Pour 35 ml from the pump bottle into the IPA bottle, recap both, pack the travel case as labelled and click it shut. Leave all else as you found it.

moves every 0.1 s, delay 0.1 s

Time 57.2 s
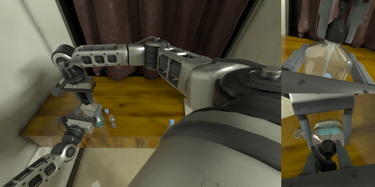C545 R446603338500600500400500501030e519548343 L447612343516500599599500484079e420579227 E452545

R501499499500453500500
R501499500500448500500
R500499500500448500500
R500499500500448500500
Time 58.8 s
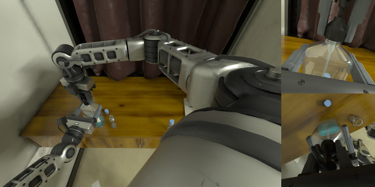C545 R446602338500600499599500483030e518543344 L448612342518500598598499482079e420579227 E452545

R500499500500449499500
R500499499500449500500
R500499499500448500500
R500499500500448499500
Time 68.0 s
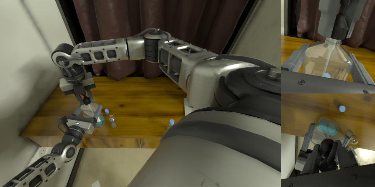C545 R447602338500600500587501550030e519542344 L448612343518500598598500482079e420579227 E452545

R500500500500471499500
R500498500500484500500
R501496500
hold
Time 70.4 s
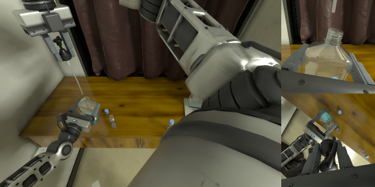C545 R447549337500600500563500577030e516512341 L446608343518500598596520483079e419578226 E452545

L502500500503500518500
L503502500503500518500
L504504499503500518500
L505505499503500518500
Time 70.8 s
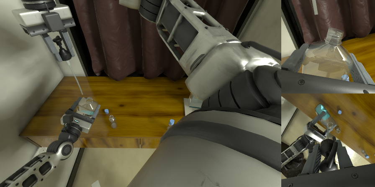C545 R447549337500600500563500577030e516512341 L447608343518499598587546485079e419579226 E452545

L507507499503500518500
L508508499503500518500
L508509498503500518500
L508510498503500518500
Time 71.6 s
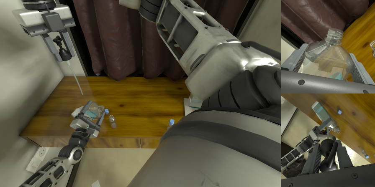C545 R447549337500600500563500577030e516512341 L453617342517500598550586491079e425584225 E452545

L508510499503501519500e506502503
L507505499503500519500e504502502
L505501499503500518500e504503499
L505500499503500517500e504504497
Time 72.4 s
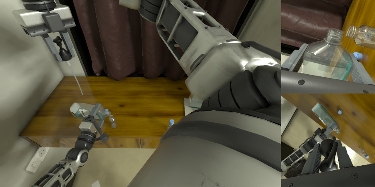C545 R447549337500600500563500577030e516512341 L458620341518500598506600499079e429588225 E452545

hold
hold
hold
hold
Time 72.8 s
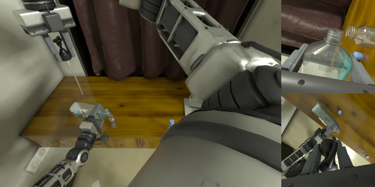C545 R447549337500600500563500577030e516512341 L458620341518500598506600499079e429588225 E452545

hold
hold
hold
L500500500
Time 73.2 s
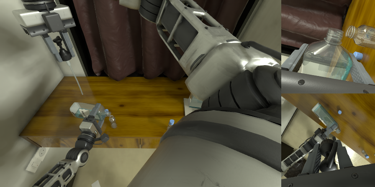C545 R447549337500600500563500577030e516512341 L458620341518500598506600499079e429588225 E452545

hold
hold
hold
hold
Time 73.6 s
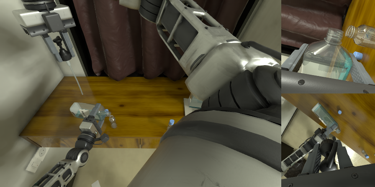C545 R447549337500600500563500577030e516512341 L458620341518500598506600499079e429588225 E452545

hold
hold
hold
L498500499
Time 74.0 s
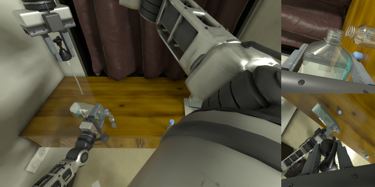C545 R447549337500600500563500577030e516512341 L458620341518500598506600499079e429588225 E452545

L497500498
L498499498500500502500
hold
L500499500501500502500
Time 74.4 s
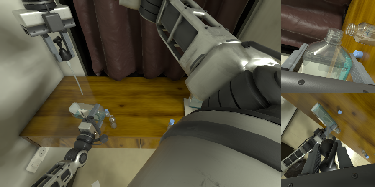C545 R447549337500600500563500577030e516512341 L457620340518500598504600499079e429588224 E452545

L500500500501500503500
L500499500501500504500
L501499500501500504500
L501499500501500504500
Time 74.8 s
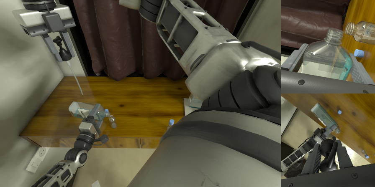C545 R447549337500600500563500577030e516512341 L457620340518500598500600500079e429588224 E452545

L501499500501500504500
L500498499501500505500
L500498499501500505500
L500498500500500504500
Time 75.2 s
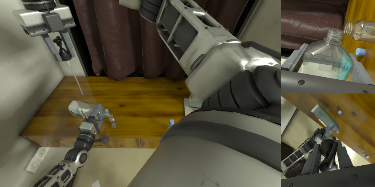C545 R447549337500600500563500577030e516512341 L457619340518500598493600502079e429588224 E452545

L500498500500500504500
L501498500501500505500
L501498500501500504500
L501498500501500503500
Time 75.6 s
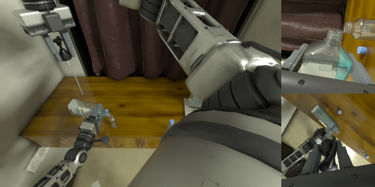C545 R447549337500600500563500577030e516512341 L457619340518500598487599502079e429589223 E452545

L500498500501500503500
L500498500501500503500
L500499500500500503500
L501500500500500502500
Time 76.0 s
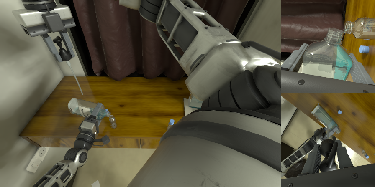C545 R447549337500600500563500577030e516512341 L458618340518500598483599503079e429589223 E452545

hold
L501499500500500501500
hold
hold
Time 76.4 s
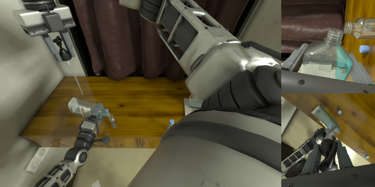C545 R447549337500600500563500577030e516512341 L458618340518500598481598503079e429589223 E452545

hold
hold
L500500500501500501500
hold
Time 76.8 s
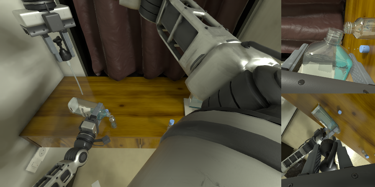C545 R447549337500600500563500577030e516512341 L458618340518500598481598503079e429589222 E452545

hold
hold
hold
hold
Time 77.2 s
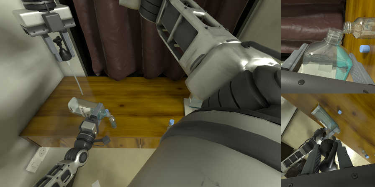C545 R447549337500600500563500577030e516512341 L458618340518500598481598504079e429589223 E452545

hold
hold
L501499499
hold
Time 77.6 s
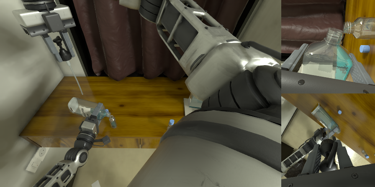C545 R447549337500600500563500577030e516512341 L458618340518500598481598504079e429589223 E452545

hold
hold
hold
hold
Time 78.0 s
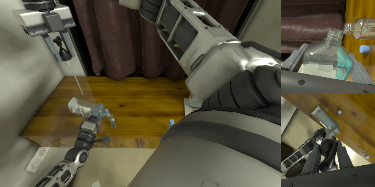C545 R447549337500600500563500577030e516512341 L458618340518500598481598504079e430589222 E452545

L500499500500500501500
hold
hold
hold
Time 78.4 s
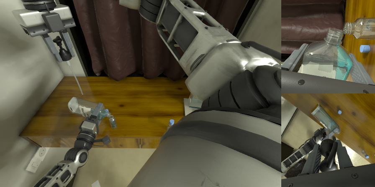C545 R447549337500600500563500577030e516512341 L458618340518500598480598504079e429589222 E452545

hold
L499500500500500499500
L499501500499500497500
L499502500499500495500
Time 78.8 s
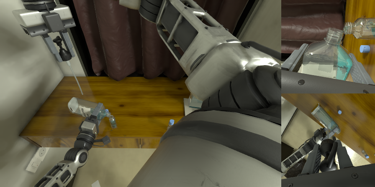C545 R447549337500600500563500577030e516512341 L458618340518500598481598504079e429589222 E452545

L499503500499500493500
L499504501499500491500
L498504501498500490500
L499503500498500490500
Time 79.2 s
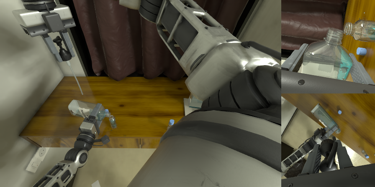C545 R447549337500600500563500577030e516512341 L457619340518500598493600502079e429589223 E452545

L499502500499500491500
L499501500499500494500
L499500500499500497500
L500500500500500498500
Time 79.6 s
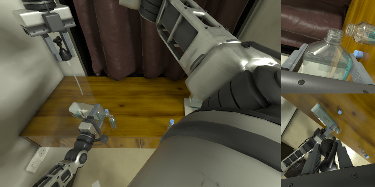C545 R447549337500600500563500577030e516512341 L457620340518500598504600499079e429588224 E452545

hold
hold
hold
hold
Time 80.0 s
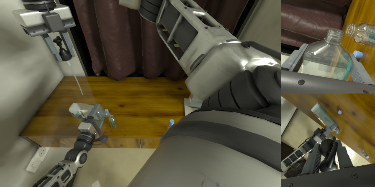C545 R447549337500600500563500577030e516512341 L457620340518499598506600499079e429588224 E452545

hold
hold
hold
hold
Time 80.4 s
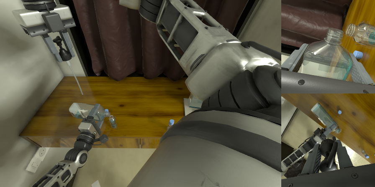C545 R447549337500600500563500577030e516512341 L457620340518499598506600499079e429588224 E452545

hold
hold
hold
hold
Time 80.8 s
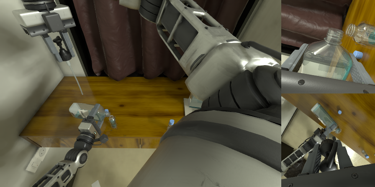C545 R447549337500600500563500577030e516512341 L457620340518500598506600499079e429588224 E452545

hold
hold
hold
hold
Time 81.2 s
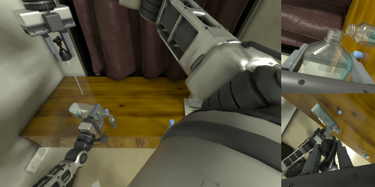C545 R447549337500600500563500577030e516512341 L457620340518500598506600499079e429588224 E452545

hold
hold
hold
hold
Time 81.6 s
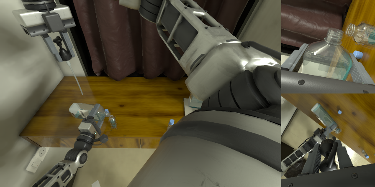C545 R447549337500600500563500577030e516512341 L457620340518500598506600499079e429588224 E452545

hold
hold
hold
hold
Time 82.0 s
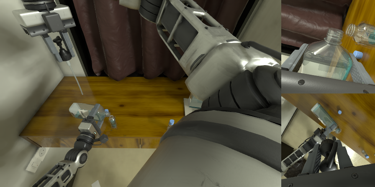C545 R447549337500600500563500577030e516512341 L457620340518500598506600499079e429588224 E452545

hold
hold
hold
hold
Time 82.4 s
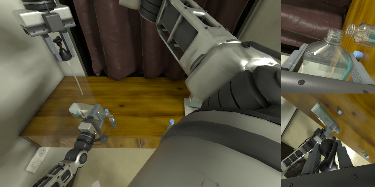C545 R447549337500600500563500577030e516512341 L457620340518500598506600499079e429588224 E452545

L500500500500500501500
hold
L500499500500500502500
L500499500500500503500
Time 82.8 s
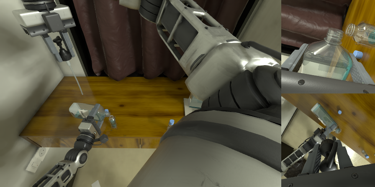C545 R447549337500600500563500577030e516512341 L457620340518500598505600499079e429588224 E452545

L500499500501500504500
L500499500501500504500
L501499500501500505500
L501498499501500506500
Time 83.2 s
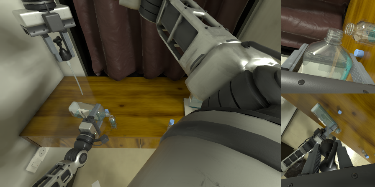C545 R447549337500600500563500577030e516512341 L457620340518500598499600500079e429588224 E452545

L501498499501500506500
L500498500501500506500
L501497500501500506500
L501497500501500505500
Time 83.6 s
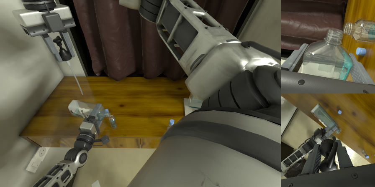C545 R447549337500600500563500577030e516512341 L457619340518500598491600502079e429589223 E452545

L501497500501500505500
L501498500501500505500
L501499500501500504500
L500499500501500503500
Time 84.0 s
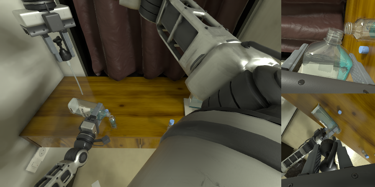C545 R447549337500600500563500577030e516512341 L458618340518500598483599503079e430589222 E452545

hold
L500499500500500501500
L500500500500500499500
L500501500499500497500
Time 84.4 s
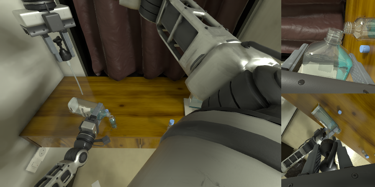C545 R447549337500600500563500577030e516512341 L458618340518500598481598504079e430589222 E452545

L499502500499500495500
L498502500499500493500
L499503500499500491500
L499503500498500491500
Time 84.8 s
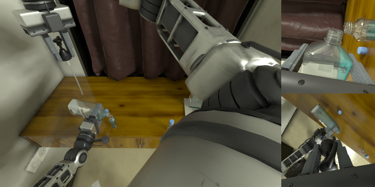C545 R447549337500600500563500577030e516512341 L457619340518500598490599502079e429589223 E452545

L499503500498500491500
L499502500499500492500e496496504
L499501500499500494500
L499500501499500496500
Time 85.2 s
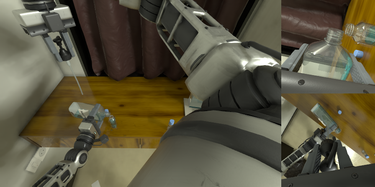C545 R447549337500600500563500577030e516512341 L457620340518500598503600500079e429588224 E452545

hold
hold
hold
hold
